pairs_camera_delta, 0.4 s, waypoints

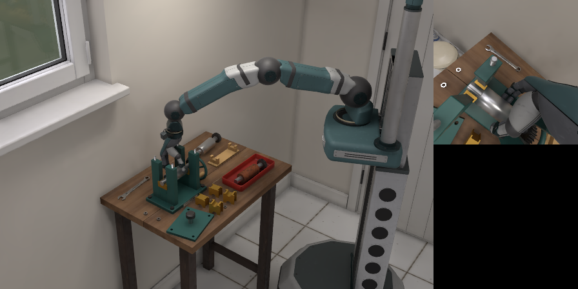R -147 98 2076, 41 91 8, -63 21 74, 55, tips 15 12 124, 24 82 126, 6 82 126. Base. Camera 1266, 0 -85 -52

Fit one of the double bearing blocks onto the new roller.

position x=-5 y=-71 z=-36 rotation rx=+0.0 ry=-1.3 rz=-0.2 grip=-19 thumb thumb_x=+1 thumb_y=+15 thumb_z=-2 index index_x=-1 index_y=-10 index_z=-1 middle middle_x=+0 middle_y=-10 middle_z=-2 | base forward=+0 left=+0 turn_left=+0.0
